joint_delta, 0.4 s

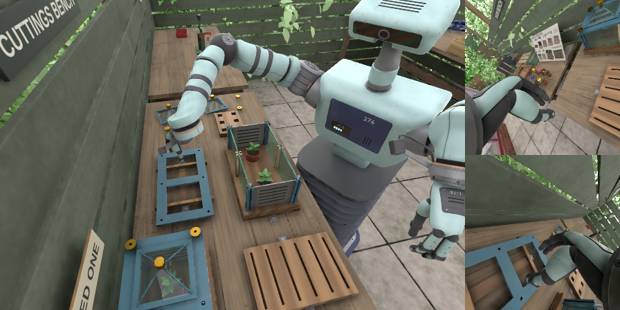R joints 120 62 -117 84 -127 117 -84, 564 -351 160, 0 -1 -100, -12 -99 1, 52, tips 13 7 104, 20 71 105, 6 72 105. L joints 129 88 -87 131 130 -122 142, 429 259 293, 0 0 -100, -82 -57 0, 17, tips 13 -24 105, 20 -54 105, 5 -54 105. Torso joints 196. Base. Camera 799 190 690, -48 -54 -69, -74 67 -1

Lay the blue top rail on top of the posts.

R411441520400539525611501t500500500i500500500m500500500 L500500500500500500500499t500500500i500500500m500500500 B500500500
